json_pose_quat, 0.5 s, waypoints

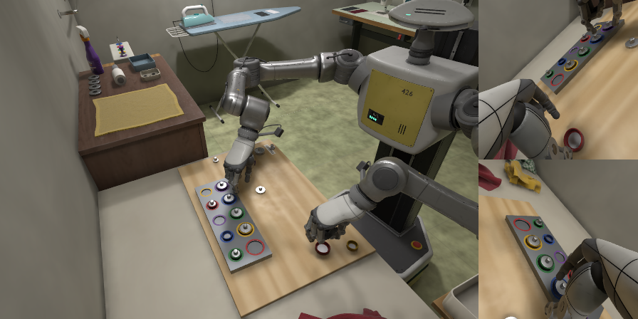R 674 -99 80, 1 1 -100, 93 36 1, 24, tips 14 23 134, 16 80 135, 7 47 80, -11 44 71. L 603 185 72, 0 0 -100, -91 42 0, 32, tips 13 -18 134, 16 -84 135, 6 -47 80, -11 -43 71. Base. Camera 1003 483 713, -38 -68 -62, -84 53 -7
{"right": {"position": [0.674, -0.099, 0.080], "rotation": [0.002, 0.565, 0.825, 0.006], "gripper": 0.024, "thumb": [0.014, 0.023, 0.134], "index": [0.016, 0.080, 0.135], "middle": [0.007, 0.047, 0.080], "ring": [-0.011, 0.044, 0.071]}, "left": {"position": [0.603, 0.185, 0.072], "rotation": [0.000, -0.538, 0.843, -0.002], "gripper": 0.032, "thumb": [0.013, -0.018, 0.134], "index": [0.016, -0.084, 0.135], "middle": [0.006, -0.047, 0.080], "ring": [-0.011, -0.043, 0.071]}, "base": [0.000, 0.000, 0.000]}

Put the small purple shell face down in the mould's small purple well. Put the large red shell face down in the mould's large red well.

{"right": {"position": [0.551, -0.231, 0.072], "rotation": [0.001, 0.644, 0.765, 0.001], "index": [0.016, 0.078, 0.135]}, "left": {"position": [0.603, 0.184, 0.072], "gripper": 0.031}}
